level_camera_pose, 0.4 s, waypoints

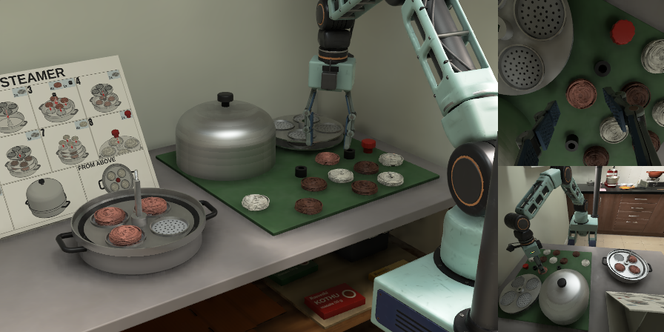R 181 570 1486, 0 100 0, 97 1 -25, 72. Base. Camera 636, 0 40 92, 100 0 0
R545642622500600500597501475072 B500500500

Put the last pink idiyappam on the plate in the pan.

R545650621
